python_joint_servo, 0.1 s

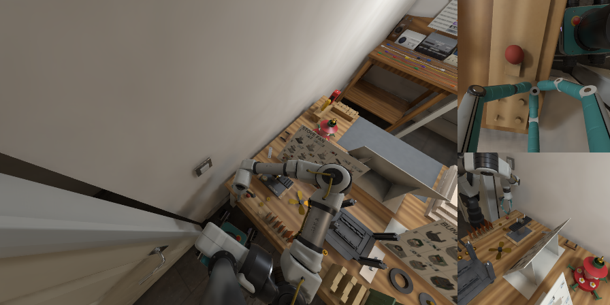R joints 112 1 -119 113 -82 57 138, 306 101 33, 0 0 -100, -83 56 0, 9, tips 0 -10 199, 11 6 199, -9 5 199. Torso joints 318. Base. Camera 84 32 1024, 39 26 -88, 54 -84 0
arm.servo_j([1.961, 0.019, -2.084, 1.964, -1.430, 0.991, 2.416])
arm.gripper.move(0.009)
arm.move_thumb(0.000, -0.010, 0.199)
arm.move_index(0.011, 0.006, 0.199)
arm.move_middle(-0.009, 0.005, 0.199)
torso.move(0.318)
base.move(0.000, 0.000, 0.000)

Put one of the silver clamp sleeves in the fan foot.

arm.gripper.move(0.000)
arm.move_thumb(0.000, 0.000, 0.196)
arm.move_index(-0.003, -0.002, 0.194)
arm.move_middle(0.005, -0.003, 0.194)
